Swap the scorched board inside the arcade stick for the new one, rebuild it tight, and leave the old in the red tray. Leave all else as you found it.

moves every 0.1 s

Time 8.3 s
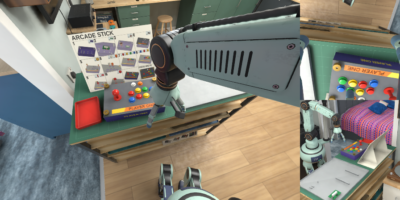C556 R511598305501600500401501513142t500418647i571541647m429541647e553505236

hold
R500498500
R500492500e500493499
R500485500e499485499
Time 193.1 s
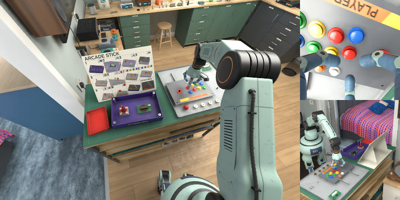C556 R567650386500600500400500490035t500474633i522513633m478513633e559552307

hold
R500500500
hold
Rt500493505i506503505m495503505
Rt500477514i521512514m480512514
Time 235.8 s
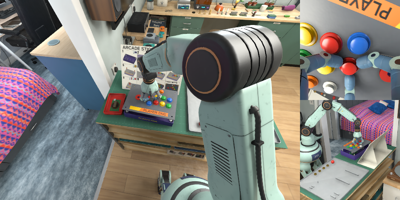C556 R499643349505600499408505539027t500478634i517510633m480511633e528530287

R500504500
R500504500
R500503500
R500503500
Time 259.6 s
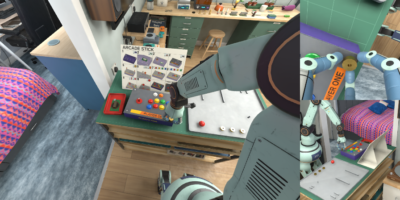C556 R529649318500600500477500403028t500478647i519511647m481511647e544515270

R500500500500465500500t500501499i498499499m502499499
R500500500500487500500t500505498i494496497m507496497
Rt500510496i488493494m512493494
Rt500508497i491495496m510494495
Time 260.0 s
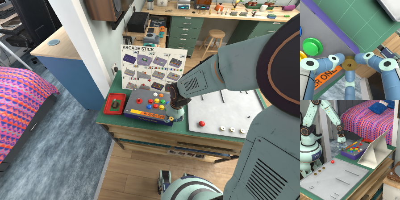C556 R529649318501600500508500400021t500481646i515509646m484509646e544516270

R500499500500504500500t500509497i490494495m512493494
R500499500500525500500t500508497i490495495
R500499500500547500500
R500499500500557500500t500509496i489495495m512492494
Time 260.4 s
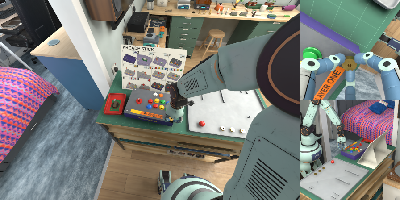C556 R529649318500600500472500404020t500482646i515508646m484510646e544515270

R500499500500560500500t500510496i487494494m513491493
R500499500500560500500t500511495i485493493m515490492
R500499500500561500500i484493492m516489491
R500499500500560500500t500511495
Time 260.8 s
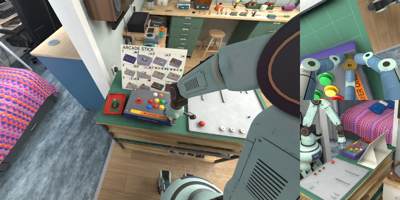C556 R529649318500600500408500462019t500483646i515508646m484510646e544515270

R500499501500560500500
R500499501500559500500
R501499501500560500500
R501500501500559500500
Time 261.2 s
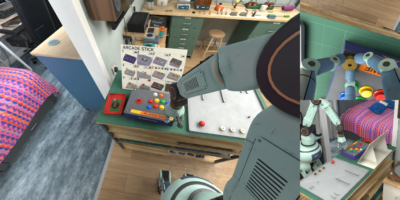C556 R529649318500600500412500548019t500483646i515508646m485510646e544515270

R501500500500560500500
R501499500500560500500
R501499500500559500500
R501499500500560500500
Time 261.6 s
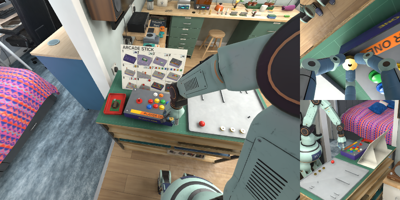C556 R528649318500600500483500599019t500483646i516508646m485510646e544515270

R501500500500560500500
R501500500500560500500i483494491m514488491
R501499500500559500500
R501499499500560500500
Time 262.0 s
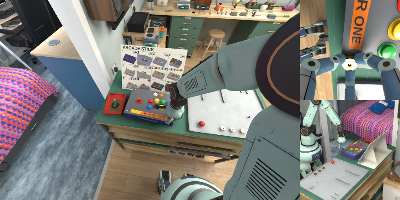C556 R528649318500600500566500575019t500482646i515508646m485509646e544516270

R501499499500560500500
R501499499500560500500
R501500499500560500500t500509496i487496494m512492494
R501500499500560500500t500503499i496498498m504497498
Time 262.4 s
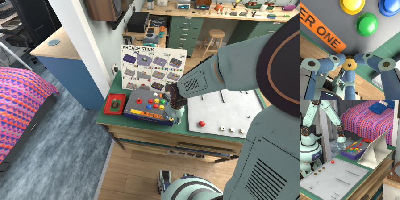C556 R529649318500600500600500495019t500482646i515508646m484509646e544516270

R501499499500552500500t500499500i501500500m499501500
R500499499500510500500t500497500i503502500m497501500
R500500499500466500500t500496500i504503500m496502500
R500500499500445500500t500494500i505504500m495503500
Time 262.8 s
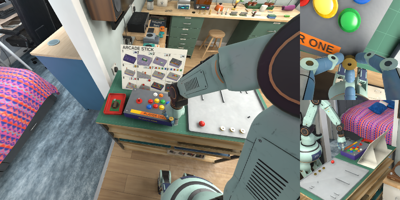C556 R529649318500600500598500478026t500479647i518510646m482510647e544515270

R500500500500441499500
R500500500500440499500
R500500500500440500500
R500500500500440500500t500501500
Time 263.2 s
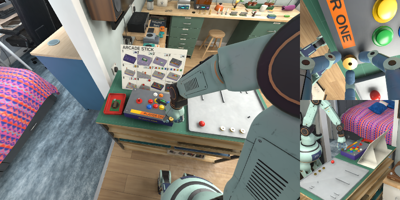C556 R529649318501600500579499562035t500474647i522513646m478513647e544515270

R500500500500440500500t500501500
R500500500499441500500
R500500500499441500500
R500500501500440500500
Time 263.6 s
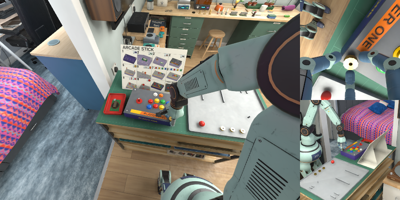C556 R529649318500600500500500600035t500475647i522513646m478513647e544515270

R500500501500441500500
R500500500500441500500
R500500500500441500500
R500500500500440500500
